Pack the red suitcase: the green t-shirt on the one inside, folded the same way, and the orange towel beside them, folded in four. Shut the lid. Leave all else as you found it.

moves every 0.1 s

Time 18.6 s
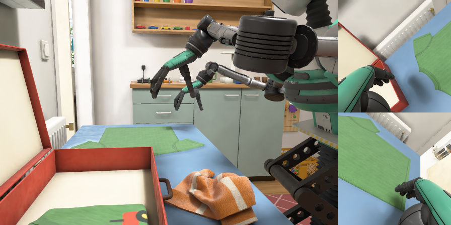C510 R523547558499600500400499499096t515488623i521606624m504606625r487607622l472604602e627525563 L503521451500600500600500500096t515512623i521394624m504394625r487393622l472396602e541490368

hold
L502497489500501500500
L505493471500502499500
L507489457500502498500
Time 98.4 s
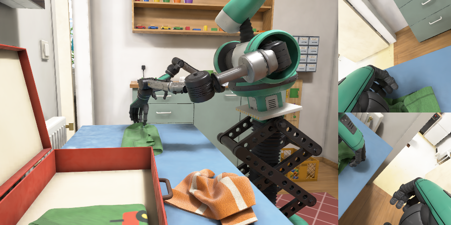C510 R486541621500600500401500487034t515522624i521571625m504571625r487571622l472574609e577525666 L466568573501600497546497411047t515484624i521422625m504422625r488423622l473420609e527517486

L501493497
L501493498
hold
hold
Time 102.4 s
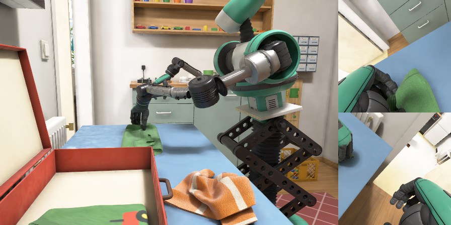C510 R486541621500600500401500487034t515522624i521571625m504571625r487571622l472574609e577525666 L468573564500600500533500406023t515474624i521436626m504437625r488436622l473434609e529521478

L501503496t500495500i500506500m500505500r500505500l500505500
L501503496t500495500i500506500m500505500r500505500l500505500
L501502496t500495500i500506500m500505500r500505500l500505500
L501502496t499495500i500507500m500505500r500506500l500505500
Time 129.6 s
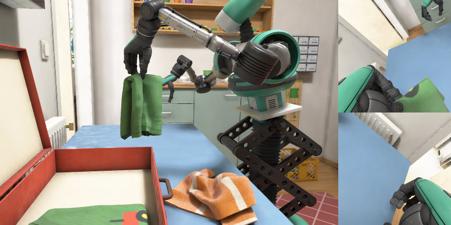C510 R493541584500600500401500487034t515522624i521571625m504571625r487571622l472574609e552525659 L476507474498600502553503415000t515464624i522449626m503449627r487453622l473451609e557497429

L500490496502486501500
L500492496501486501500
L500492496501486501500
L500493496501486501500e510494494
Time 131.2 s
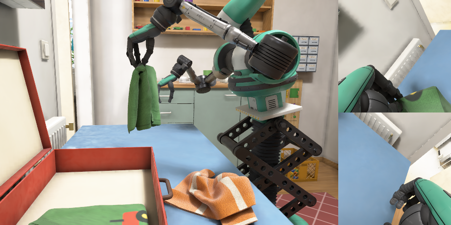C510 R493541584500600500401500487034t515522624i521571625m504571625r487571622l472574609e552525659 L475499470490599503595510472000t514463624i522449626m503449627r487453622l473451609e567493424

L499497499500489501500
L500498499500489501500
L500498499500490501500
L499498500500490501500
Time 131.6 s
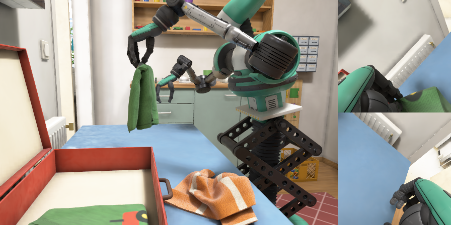C510 R493541584500600500401500487034t515522624i521571625m504571625r487571622l472574609e552525659 L474498470488599501598512484000t514463624i522449626m503449627r487453622l473451609e567493424

L498498500500491501500
L499499500500491501500
L499498499500491501500
L499498500500492500500
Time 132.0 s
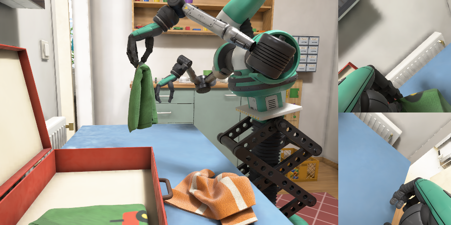C510 R493541584500600500401500487034t515522624i521571625m504571625r487571622l472574609e552525659 L474498470487599500599513499000t513463624i522449626m503449627r487453622l473451609e565493424

L499498500500492500500
L499499500500493501500
L500500500500493501500
L500500500500494500500
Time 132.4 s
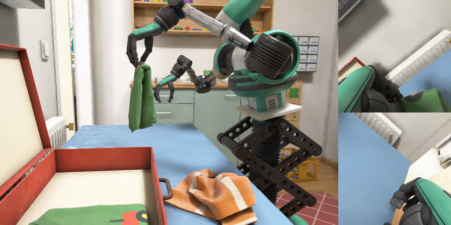C510 R493541584500600500401500487034t515522624i521571625m504571625r487571622l472574609e552525659 L473498469486599499599514508000t513463624i522449626m503449627r487453622l473451609e564492425

L499499500500494500500
hold
hold
hold
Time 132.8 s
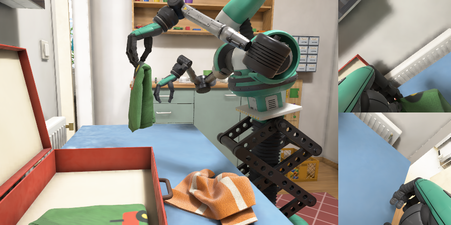C510 R493541584500600500401500487034t515522624i521571625m504571625r487571622l472574609e552525659 L473497469486599498598514512000t513463624i522449626m503449627r487453622l473451609e563492426

hold
hold
hold
Lt507460478
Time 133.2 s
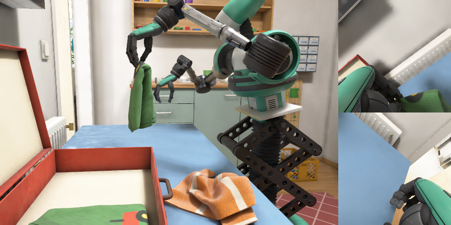C510 R493541584500600500401500487034t515522624i521571625m504571625r487571622l472574609e552525659 L473497469486599498598514512000t513463624i522449626m503449627r487453622l473451609e563492426

hold
hold
hold
hold
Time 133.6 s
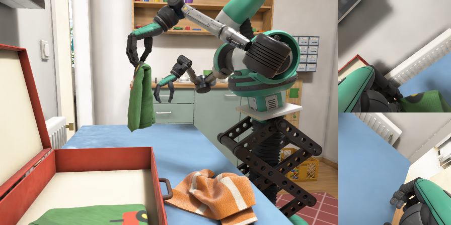C510 R493541584500600500401500487034t515522624i521571625m504571625r487571622l472574609e552525659 L473497469486599498598514512000t513463624i522449626m503449627r487453622l473451609e563492426

hold
hold
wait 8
B500501500
B500505500
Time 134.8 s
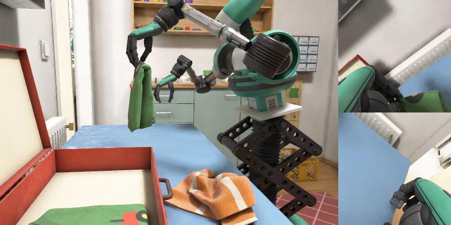C510 R493541584500600500401500487034t515522624i521571625m504571625r487571622l472574609e552525659 L473497469486599498598514512000t513463624i522449626m503449627r487453622l473451609e563492426

B499513500
B499521500
B499529500
B499536500
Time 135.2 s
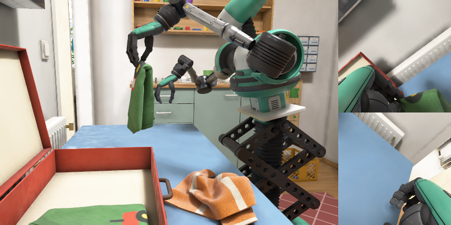C510 R495541577500600500401500487034t515522624i521571625m504571625r487571622l472574609e553525652 L474497463486599498598514512000t513463624i522449626m503449627r487453622l473451609e564492418

B498543500
B498549500
B497554500
B497559500
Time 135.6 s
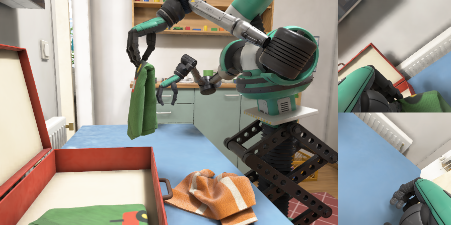C510 R498541559500600500401500487034t515522624i521571625m504571625r487571622l472574609e556525633 L477497444486599498598514512000t513463624i522449626m503449627r487453622l473451609e567492400

B497563500
B498566500
B497568501
B497569501
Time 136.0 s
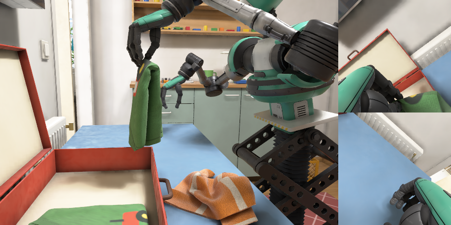C510 R502541536500600500401500487034t515522624i521571625m504571625r487571622l472574609e560525608 L481497421486599498598514512000t513463624i522449626m503449627r487453622l473451609e572492374

L501500500 B497569500
B497568500
B497566500
B497564500
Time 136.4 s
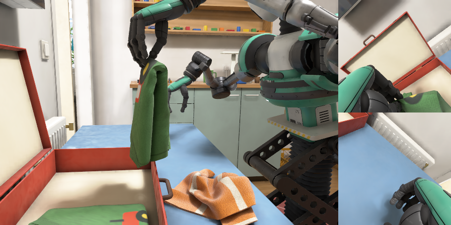C510 R506541509500600500401500487034t515522624i521571625m504571625r487571622l472574609e565525581 L486498394486599498598514512000t513463624i522449626m503449627r487453622l473451609e577492347

B498560500
B497555500
B498550500
B498544500
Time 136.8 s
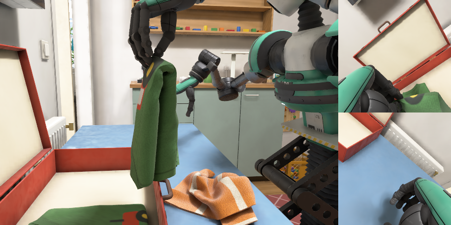C510 R511541483500600500401500487034t515522624i521571625m504571625r487571622l472574609e569525558 L490498368486599498598514512000t513462624i522449626m503449627r487453622l473451609e580492325

B499538501
B498530501
B499523500
B499514499
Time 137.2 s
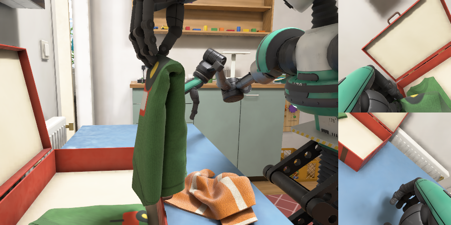C510 R513541470500600500401500487034t515522624i521571625m504571625r487571622l472574609e571525546 L493498355486599498598514513000t513462624i522449626m503449627r487453622l473451609e583492312

B500507500
hold
hold
hold
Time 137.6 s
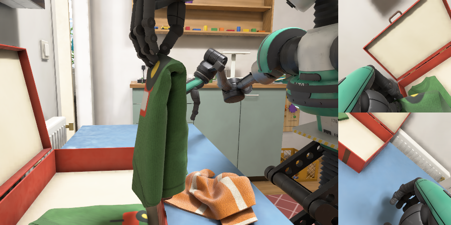C510 R513541469500600500401500487034t515522624i521571625m504571625r487571622l472574609e571525544 L493498354486599498598514513000t513462624i522449626m503449627r487453622l473451609e583492310

hold
hold
hold
hold
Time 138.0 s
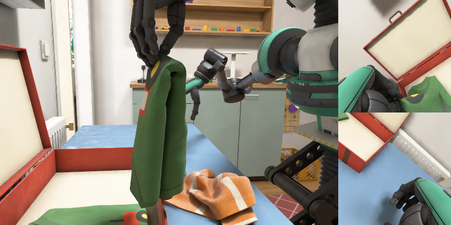C510 R513541469500600500401500487034t515522624i521571625m504571625r487571622l472574609e571525544 L493498354486599498598514513000t513462624i522449626m503449627r487453622l473451609e583492310

hold
hold
hold
hold
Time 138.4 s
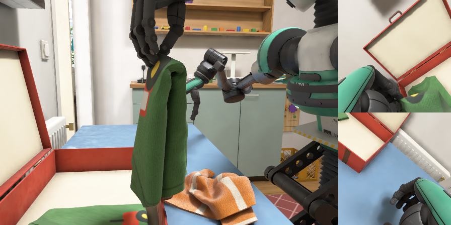C510 R513541469500600500401500487034t515522624i521571625m504571625r487571622l472574609e571525544 L493498354486599498598514513000t513462624i522449626m503449627r487453622l473451609e583492310

hold
hold
hold
hold
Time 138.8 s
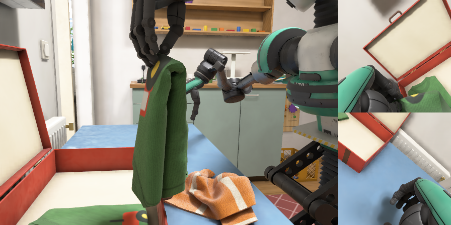C510 R513541469500600500401500487034t515522624i521571625m504571625r487571622l472574609e571525544 L493498354486599498598514513000t513462624i522449626m503449627r487453622l473451609e583492310

hold
hold
hold
hold
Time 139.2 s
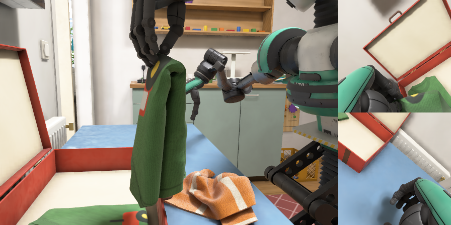C510 R513541469500600500401500487034t515522624i521571625m504571625r487571622l472574609e571525544 L493498354486599498598514513000t513462624i522449626m503449627r487453622l473451609e583492310

hold
hold
hold
L496500500
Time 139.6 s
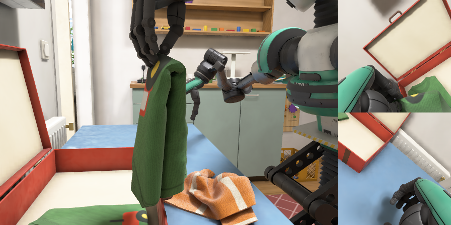C510 R513541469500600500401500487034t515522624i521571625m504571625r487571622l472574609e571525544 L493498354486599498598514513000t513462624i522449626m503449627r487453622l473451609e583492310

L491500500500500501500
L487501500
L486501500500500502500
L485501499
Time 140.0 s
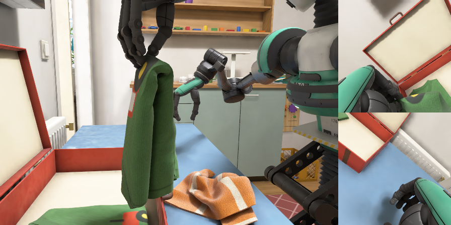C510 R513541469500600500401500487034t515522624i521571625m504571625r487571622l472574609e571525544 L488498354484599498598516513000t513462624i522449626m503449627r487453622l473451609e580493312

L484502499499500502500
L483503499499500502500
L481504499500500503500
L480504499500500503500
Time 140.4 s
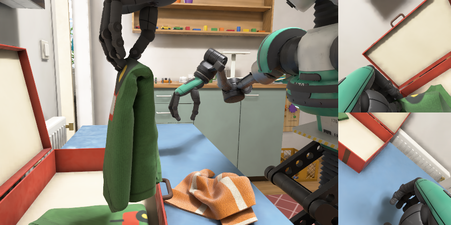C510 R513541469500600500401500487034t515522624i521571625m504571625r487571622l472574609e571525544 L480499353482598498598519512000t513462624i522449626m503449627r487453622l473451609e577494314

L480504499500501503500
L479504499500501503500
L479505498500500503500
L478506498499500503500
